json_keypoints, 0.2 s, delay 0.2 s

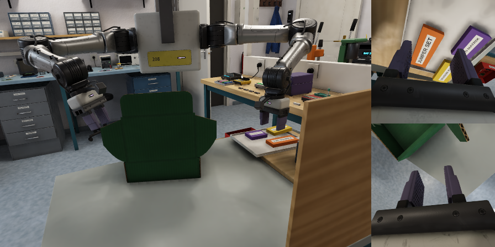R 549 -210 191, 6 35 -93, 90 -42 -10, 36. L 429 389 111, 0 0 -100, -87 -50 0, 65. Camera 1248 66 429, -94 -1 -34, 1 100 -5
{"right": {"points": [541.3, -252.5, 303.2, 523.6, -198.7, 193.8, 574.2, -222.0, 188.4]}, "left": {"points": [428.9, 388.7, 230.6, 392.4, 367.7, 110.5, 465.9, 409.7, 110.7]}}

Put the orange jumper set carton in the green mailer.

{"right": {"points": [578.8, -285.4, 313.0, 556.1, -197.2, 230.0, 611.3, -205.3, 225.1]}, "left": {"points": [414.7, 435.9, 201.8, 374.4, 424.4, 81.7, 455.4, 448.8, 81.9]}}
